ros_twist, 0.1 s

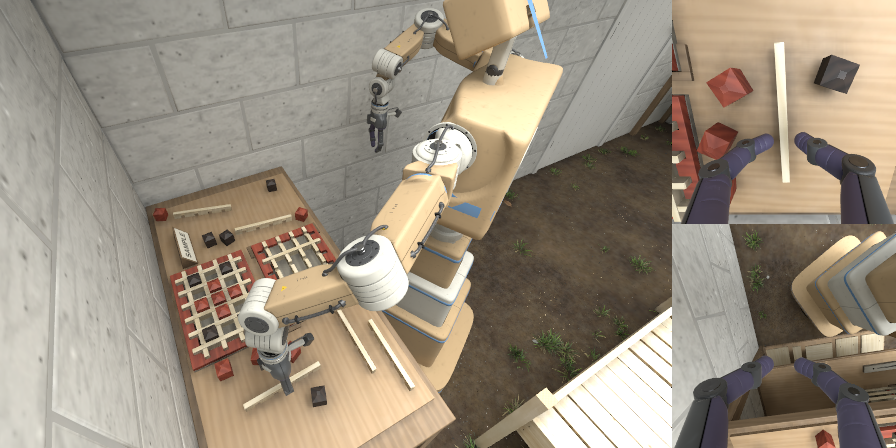R 360 -136 980, 0 0 -100, -76 65 0, 20, tips 0 -19 146, 0 18 147. L 147 692 885, 0 0 -100, -90 44 0, 21, tips 0 19 146, 0 -18 146. Base. Camera -111 870 1718, 37 -58 -73, -84 -55 1

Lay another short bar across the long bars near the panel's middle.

right_twist: {linear: {x: 0.000, y: 0.000, z: 0.000}, angular: {x: 0.00, y: 0.00, z: 0.00}}
right_gripper: {position: 0.021}
right_thumb: {thumb_x: 0.000, thumb_y: 0.000, thumb_z: 0.000}
right_index: {index_x: 0.000, index_y: 0.000, index_z: 0.000}
left_twist: {linear: {x: 0.003, y: 0.005, z: -0.007}, angular: {x: 0.00, y: 0.00, z: 0.00}}
left_gripper: {position: 0.020}
left_thumb: {thumb_x: 0.000, thumb_y: 0.000, thumb_z: 0.000}
left_index: {index_x: 0.000, index_y: 0.000, index_z: 0.000}
cmd_vel: {linear: {x: 0.000, y: 0.000}, angular: {z: 0.00}}
